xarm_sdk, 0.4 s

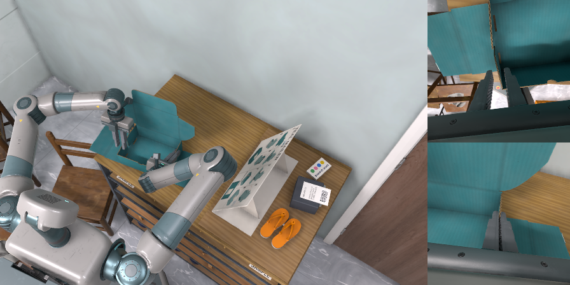R 630 -88 61, 87 1 -50, 1 -100 0, 2. L 554 145 96, -21 -1 -98, 2 -100 1, 24. Base. Camera -111 -580 1544, 49 21 -85, 39 -92 0
right.set_servo_cartesian([629.8, -87.7, 60.9, -179.8, -60.2, 0.7])
right.set_gripper_position(12)
left.set_servo_cartesian([554.4, 144.5, 95.7, 179.5, 12.2, 1.2])
left.set_gripper_position(158)
base.move(0.0, 0.0, 0.0)

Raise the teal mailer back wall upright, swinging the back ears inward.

right.set_servo_cartesian([629.9, -88.3, 58.9, -180.0, -60.0, 0.6])
right.set_gripper_position(0)
left.set_servo_cartesian([578.0, 226.8, 118.5, 177.7, 7.3, 0.9])
left.set_gripper_position(66)
base.move(-0.1, 0.0, 0.0)
